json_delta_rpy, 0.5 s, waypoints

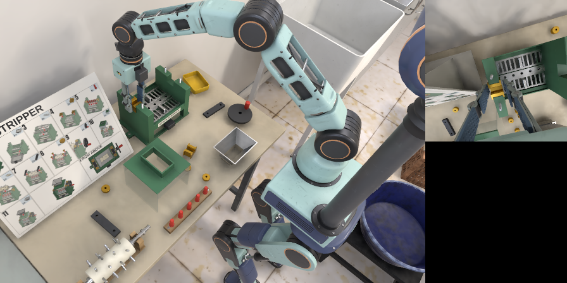R 598 197 909, -1 0 -100, 0 -100 0, 40. Base. Camera -7 683 1749, 31 -52 -80, -75 -64 13

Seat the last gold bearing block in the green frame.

{"arm": {"position": {"x": -14.1, "y": 1.1, "z": 70.0}, "rotation": {"roll": -0.3, "pitch": -0.3, "yaw": 0.1}, "grip": 0.33}, "base": {"forward": -0.2, "left": 0.1, "turn_left": 0.0}}
